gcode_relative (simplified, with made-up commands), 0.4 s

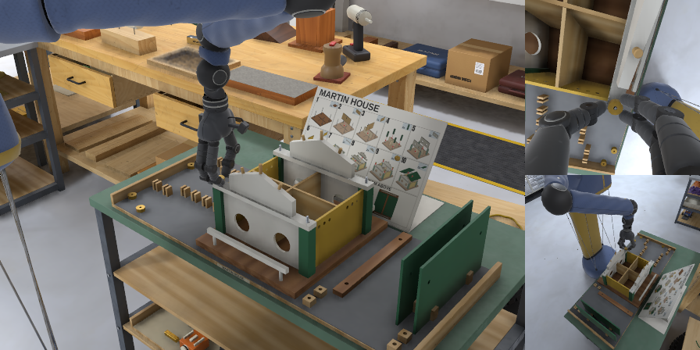R 618 -197 195, 0 -1 -100, -97 -25 0, 21, tips 0 -21 175, 15 22 177, -15 22 178. Base. Camera -241 -1313 968, 58 65 -49, 73 -68 -3

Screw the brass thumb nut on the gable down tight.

G91 G1 X-0.6 Y1.8 Z0.3 A0.0 B0.1 C22.7 S17.7
M100 (thumb) 0.0 -0.4 0.9
M100 (index) 0.0 -1.5 1.2
